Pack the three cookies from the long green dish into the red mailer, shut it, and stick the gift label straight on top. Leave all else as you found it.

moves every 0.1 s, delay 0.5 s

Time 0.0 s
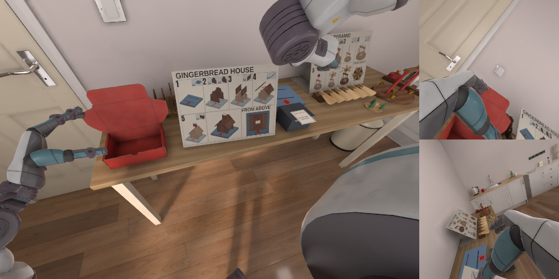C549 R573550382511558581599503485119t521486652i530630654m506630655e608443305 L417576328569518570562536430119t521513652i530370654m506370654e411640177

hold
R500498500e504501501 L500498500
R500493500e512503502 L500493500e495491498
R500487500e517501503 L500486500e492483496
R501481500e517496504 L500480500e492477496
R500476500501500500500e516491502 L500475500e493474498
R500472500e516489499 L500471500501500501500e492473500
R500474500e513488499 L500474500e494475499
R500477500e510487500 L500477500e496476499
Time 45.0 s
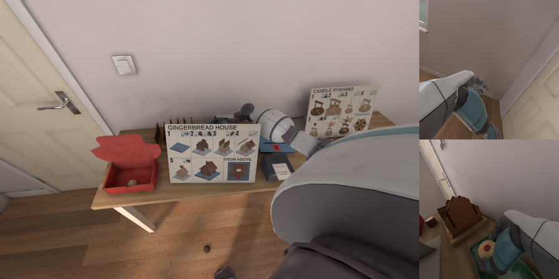C549 R508675422447572455435500576029t523523653i522590655m509554590e609614332 L340607261462557573589500546119t521514652i530370654m506370654e440655169

R500491500
R500481499m500500499
R500469499
R500463498500501501500
R500451497501501502500
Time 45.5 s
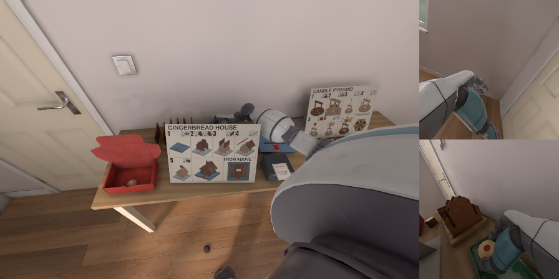C549 R508675422447572455435500576028t523523654i522590655m509554587e609614332 L339607261462557573589500546119t521514652i530370654m506370654e440655169

R499441496501501503500e523474502
R497437494501501504500e523471503
R495437492502501504500
R492438490502501504500
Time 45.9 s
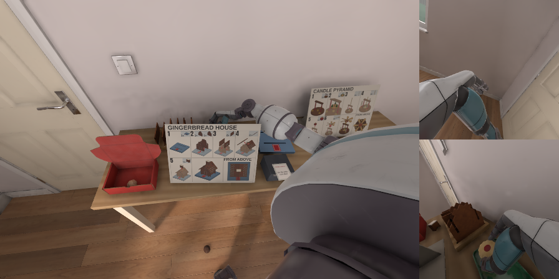C549 R508666421447572455435500576028t521523654i522590655m509554586e612611332 L340607261462557573589500546119t521514652i530370654m506370654e440655168

R489438488502501505500
R486440485502502505500
R483442483502502505500e515474501
R478444479503502506500e513474502
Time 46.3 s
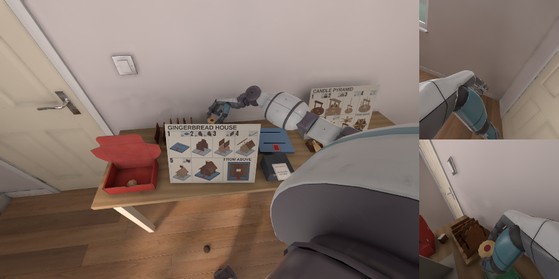C549 R507642420443571458437495577028t521523654i522590655m509554586e622601333 L339607262462557573589500546119t521514652i530370654m506370654e440655169

R473447476504503506500e511477502
R469453472504504506500e508478503
R465457470505505506500
R463466469505506506500
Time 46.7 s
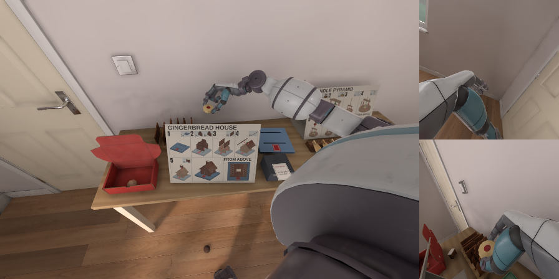C549 R502615414438569462439489579028t521523654i522590655m509554586e630590333 L339608261462557573589500546119t521514652i530370654m506370654e440655168

R462475468505506505500t501504499
R462482467504506505500e484526505
R461487468504506504500e473551502
R461493469504507503500e463561501
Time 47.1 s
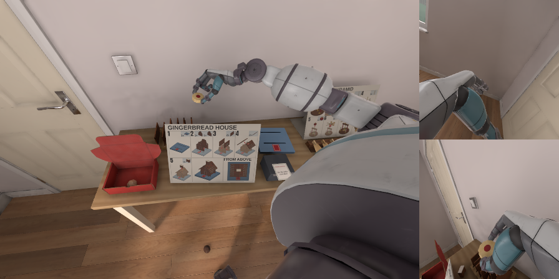C549 R489594403431566470445479581028t521524654i522590655m509554586e635579334 L339607261462557573589500546119t521514652i530370654m506370654e440655169

R459495469505509502500e455561501
R457502467504510501500e445564499
R455506467503511500500
R455510467503512499500
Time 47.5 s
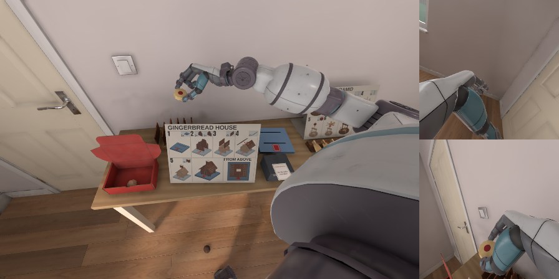C549 R473583390425563481453470583028t522524653i522590655m509554586e632578337 L340607261462557573589500546119t521514652i530370654m506370654e440655169

R454515467502513498500e428552491
R454520466501514497500e436530502
R454524467501515497500e435523503
R456530470499516496500e427531489
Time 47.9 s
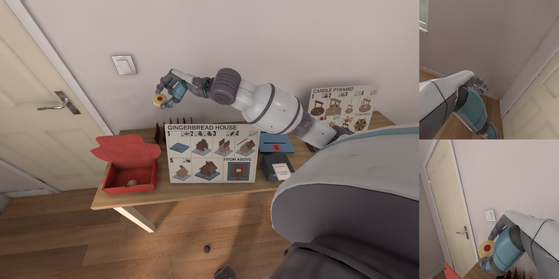C549 R458582379422562492464465586028t522524653i522590655m509554586e614604337 L340607261462557572589501546119t521514652i530370654m506370654e440655168

R456531471497517495500e419536475
R455535471496520494500e417533465
R455542472494522494500e418529459
R457547475492524494500e423520460
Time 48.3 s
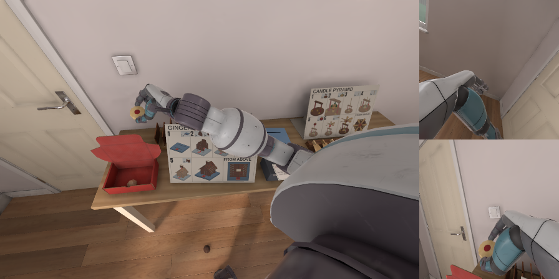C549 R437589365424564511482463591028t522524653i522590655m509554586e585625335 L339607262462557572588501547119t521514652i530370654m506370654e440655169

R460551479490525494500e428512463
R464553484489527494500e433507460
R468558488487528495500e438506455
R475560494486527496500e448501461
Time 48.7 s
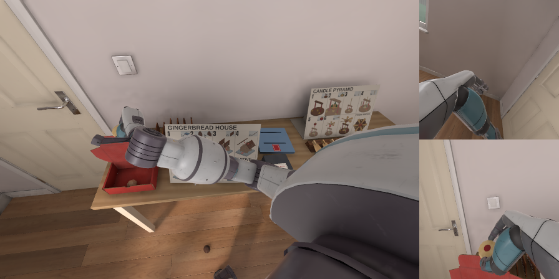C549 R418603353432568527506468595028t522524653i522590655m509554586e553639327 L339607262462557572589501547119t521514652i530370654m506370654e440655169

R482561500486526497500e459492485
R490556508488523498500e472485507
R497548513490519499500e481489506
R501536512492514499500e488495497
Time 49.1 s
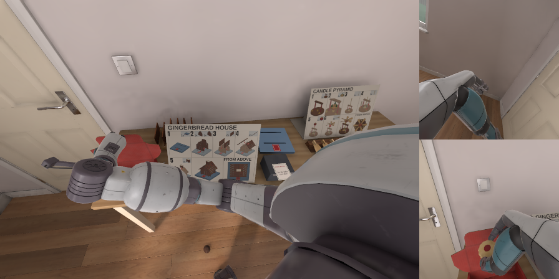C549 R403624346449577538539481590028t522524653i522590655m509554586e523645310 L339607261462557572589500547119t521514652i530370654m506370654e440655169

R503526508494509500500e493499495
R502513504497505500500e497499499
hold
R500500500
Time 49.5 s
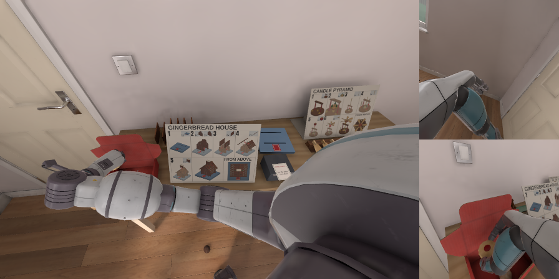C549 R397645347463584540566494575028t522524653i522590655m509554586e506642302 L340607261462557573589500546119t521514652i530370654m506370654e441655169

hold
R500501500
R499511499e503498507
R499523498e507496515
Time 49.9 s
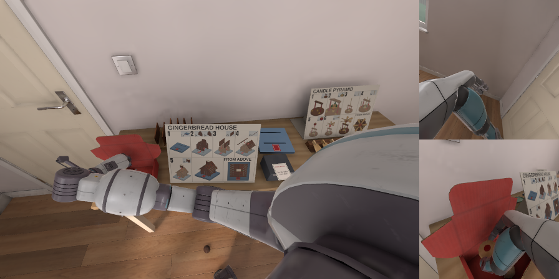C549 R398658350469587538577500564028t522524653i522590655m509554586e502641301 L339607261462557573589500546119t521514652i530370654m506370654e440655169

R500531499e507499510
R500533499e506504499
R500527499e504505495
R500517499
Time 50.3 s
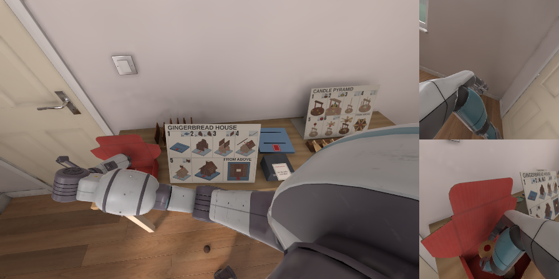C549 R398658350469587537577500564028t522524653i522590655m509554586e502641301 L339607261462557573589500546119t521514652i530370654m506370654e440655168

R500511499
R500511499t500503500
R500508500t500501500i500499500
Rt500499500i500501500
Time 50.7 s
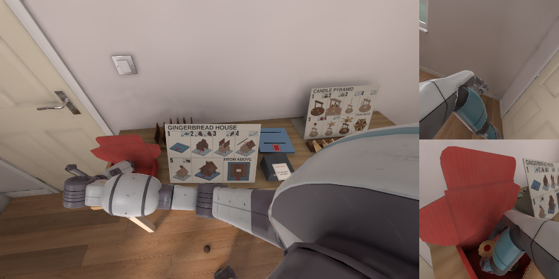C549 R397671349470588538577499564028t522524653i522590655m509554586e504641304 L340607261462557573589500546119t521514652i530370654m506370654e440655168

hold
Rt500499500i500502500
Rt500498500
Rt499496500i499504500
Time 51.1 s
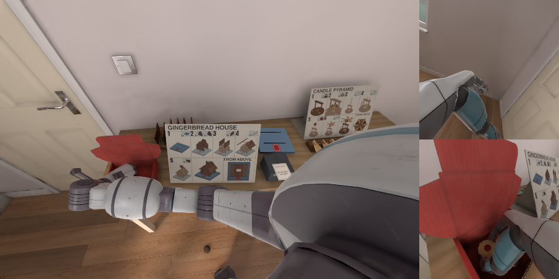C549 R397676349469587538577500564028t522524653i522590655m509554586e505642302 L339607261462557573589500546119t521514652i530370654m506370654e440655168

Rt499494500i499508500m500500502
Rt499493500i499509500m500500504
Rt498494500m500500505
Rt498495500i499506499m500500504
Rm500500503
hold
Rt498501500i500498500
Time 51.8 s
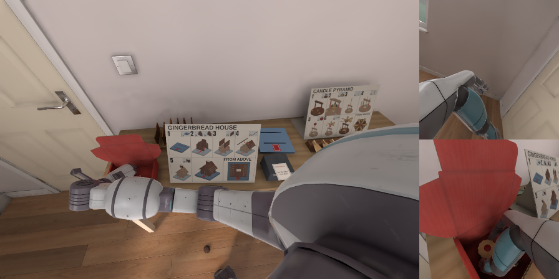C549 R397676349469587538577500564034t523520653i522594655m509554587e505642302 L340607261462557573589500546119t521514652i530370654m506370654e440655169

R500501500t499504500i501496501m500500499
R500494500t499505500m500500497
R500485501m500500496
R499473501t500504500i500497500m500500496
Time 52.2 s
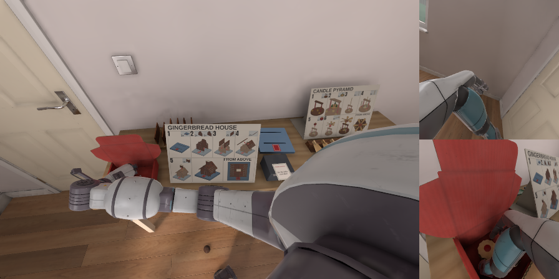C549 R397676349469587538577500564040t522517653i521601654m509554592e505642302 L339607261462557573589500546119t521514652i530370654m506370654e440655168

R500466500t500499500i499500500m500500503e496493510
R503461498500497500500t500498500e501495509
R508459497501494501500i500501500e508503499
R519461495502487503500e528511502
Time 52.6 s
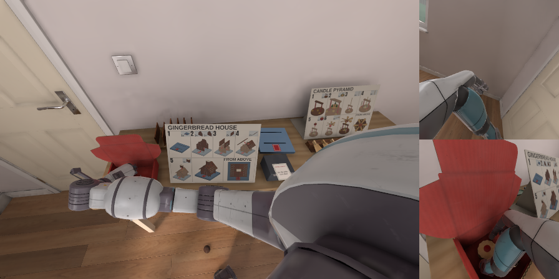C549 R398674349469587537577500564035t521520653i522597655m509554590e505642302 L340607261462557573589500546119t521514652i530370654m506370654e440655168

R530463493503481504500e549512515
R540462493504478505500e562508525
R545461493504477505500e567503527
R547462494503479505500e566500526
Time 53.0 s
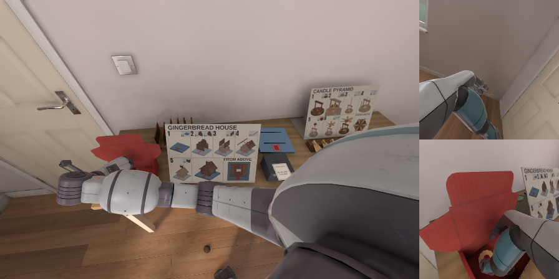C549 R398659349468587537575500566035t521520653i521597655m509554592e504640306 L339607261462557573589500546119t521514652i530370654m506370654e440655168

R546463496502481504500e561496524
R546463498501484503500e555492522
R546463500500487502500e551489519
R544465502500490501500e543487517
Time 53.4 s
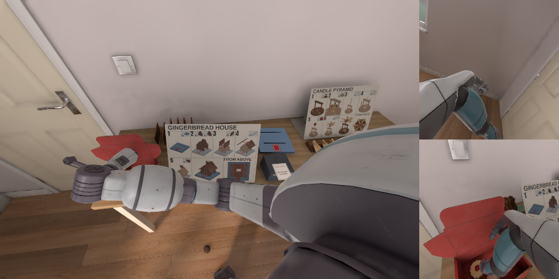C549 R410642346453583530554500584035t521520653i521597655m509554592e521644311 L339607261462557573589500546119t521514652i530370654m506370654e440655168

R539469503500493500500e536487515
R530477504500496500500e526490511
R520484503499497500500
R510492502
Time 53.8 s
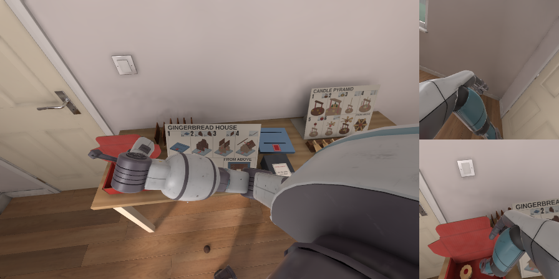C549 R430626343442580519531500595035t521519653i521597655m509554592e547642321 L340607261462557573589500546119t521514652i530370654m506370654e440655168

hold
hold
R500500500
hold
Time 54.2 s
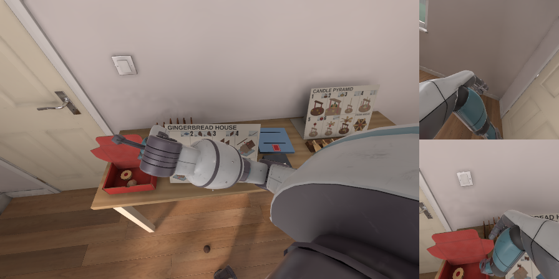C549 R444614344440579514522500597035t521520653i521597655m509554592e562638327 L339607261462557573589500546119t521514652i530370654m506370654e440655168

B499502498
B498505495
B497509491
B496513486
B495517482
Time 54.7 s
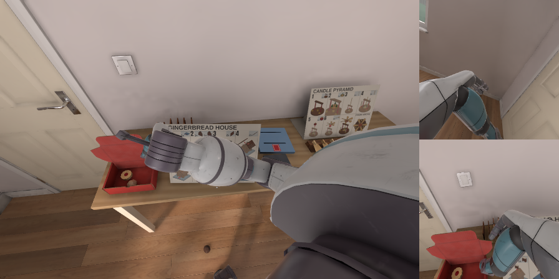C549 R446613345440579513521501598035t521520653i521597655m509554592e565637328 L340607261462557573589500546119t521514652i530370654m506370654e440655168

B494521479
B492524476
B491527472
B491530469
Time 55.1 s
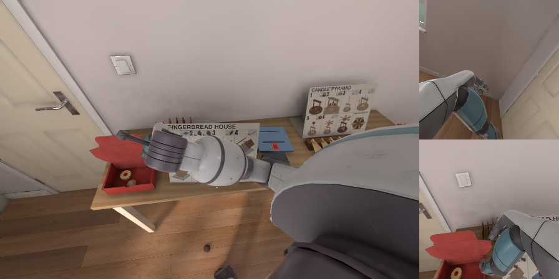C549 R446613345440579513521501598035t521520653i521597655m509554592e564637327 L339607261462557573589501546119t521514652i530370654m506370654e440655168

R500500499 B490532466
B489534464
B489536462
B489538461
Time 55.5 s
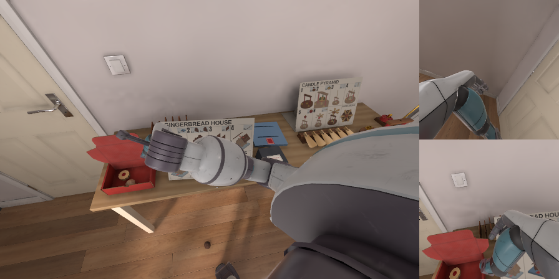C549 R446613345440579513521501598035t521520653i521597655m509554592e565637327 L339607261462557573589501546119t521514652i530370654m506370654e440655168

B488540459
B488540459
B488540458
B488540459
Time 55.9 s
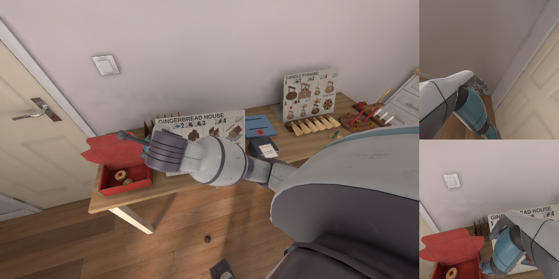C549 R446613345440579513521501598035t521520653i521597655m509554592e565637325 L339607261462557573589500546119t521514652i530370654m506370654e438655168

B488539459
B489538460
B489537462
B489535464
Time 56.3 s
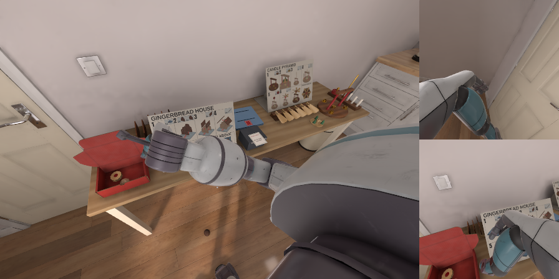C549 R446613345440579513521501598035t521520653i521597655m509554592e565637328 L339607261462557573589500546119t521514652i530370654m506370654e440655169

B490533466
B491531468
B491528471
B492524474
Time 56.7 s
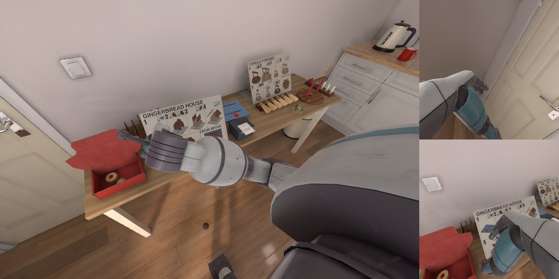C549 R446613345440579513521501598035t521520653i521597655m509554592e565637328 L339607261462557573589500546119t521514652i530370654m506370654e440655169

B493521478
B495518482
B496514485
B497510489
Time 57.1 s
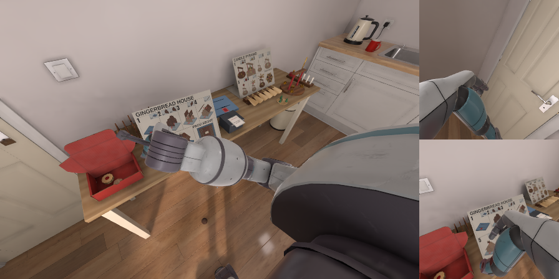C549 R446612345440579513521501598035t521520653i521597655m509554592e565637328 L339607262462557573589500546119t521514652i530370654m506370654e440655169

B498506493
hold
hold
hold
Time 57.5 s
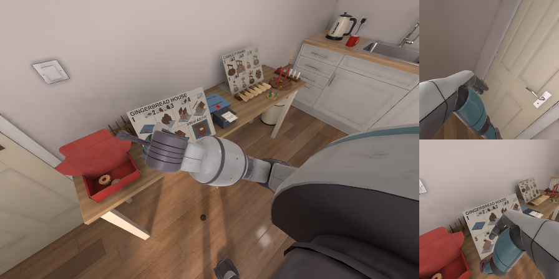C549 R446612345440579513521500598035t521520653i521597655m509554592e565637328 L339607261462557573589500546119t521514652i530370654m506370654e440655169

hold
hold
hold
Rt500498500i500502500
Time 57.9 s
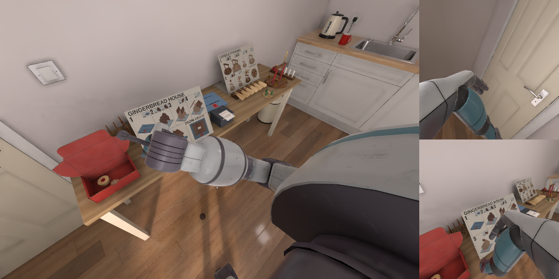C549 R446613345440579513521500598035t521520653i521597655m509554592e565637328 L340607261462557573589500546119t521514652i530370654m506370654e441655169

Rt500491502i500508501
Rt500482502i499522501
Rt500473499i500525499
Rt501481499i501522497
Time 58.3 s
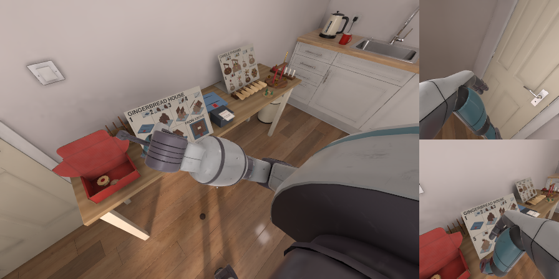C549 R446613345440579513521501598035t521520653i521597655m509554592e565637328 L339607261462557573589500546119t521514652i530370654m506370654e440655168

Rt501489498i501511497
Rt500493498
hold
hold
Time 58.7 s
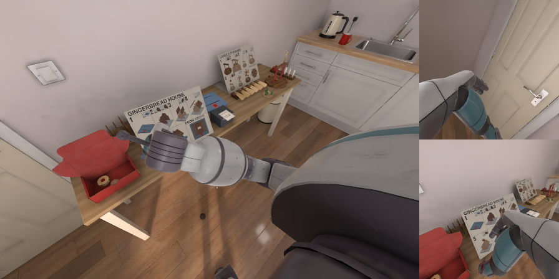C549 R446613345440579513521501598044t521514654i521602656m509554592e565637328 L339607261462557573589500546119t521514652i530370654m506370654e440655168

Rt500498500
hold
R501501500t500507501i500499500
R504510500501498499500t500511502i500495502
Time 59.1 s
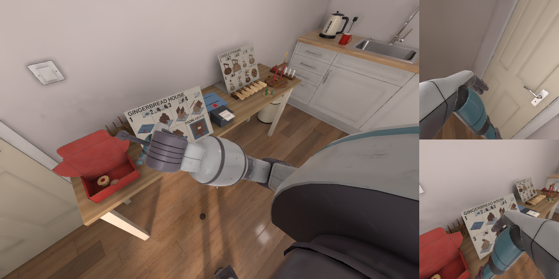C549 R446613345440579513521501598080t522491653i522628653m509554592e565637328 L339607261462557573589500546119t521514652i530370654m506370654e440655168

R509521500502495497500t500513501i500493501
R516535499504491494500t500511500i500490501e548491497
R522546498506486492500t500507500i500490500e562483498
R525553498508482490500i500490500e569475500
